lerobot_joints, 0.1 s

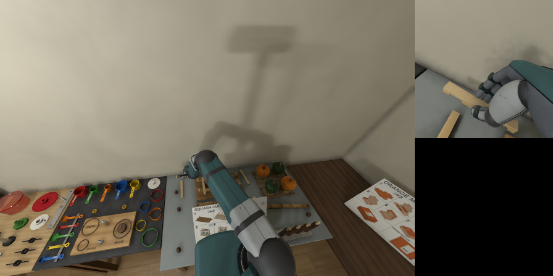R joints -25 80 78 -18 30, 630 301 73, -2 32 -95, 100 2 -2, 12, tips 16 35 123, 24 62 125, 6 62 124. Torso joints 936. Base. Camera 23 167 1033, 73 -6 -68, -8 -100 0
{"j1.pos": -25.1, "j2.pos": 80.0, "j3.pos": 77.7, "j4.pos": -17.9, "j5.pos": 30.2, "grip.pos": 13, "thumb_x.pos": 15.8, "thumb_y.pos": 35.0, "thumb_z.pos": 123.1, "index_x.pos": 23.8, "index_y.pos": 62.5, "index_z.pos": 124.8, "middle_x.pos": 6.4, "middle_y.pos": 61.9, "middle_z.pos": 124.5, "t1.pos": 935.8, "forward.pos": 0.0, "left.pos": 0.0, "turn_left.pos": 0.0}

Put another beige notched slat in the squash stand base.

{"j1.pos": -23.0, "j2.pos": 72.3, "j3.pos": 87.6, "j4.pos": -19.8, "j5.pos": 35.1, "grip.pos": 0, "thumb_x.pos": 15.9, "thumb_y.pos": 41.1, "thumb_z.pos": 121.1, "index_x.pos": 23.3, "index_y.pos": 59.1, "index_z.pos": 123.9, "middle_x.pos": 6.1, "middle_y.pos": 59.1, "middle_z.pos": 122.8, "t1.pos": 935.7, "forward.pos": 0.0, "left.pos": 0.0, "turn_left.pos": 0.0}
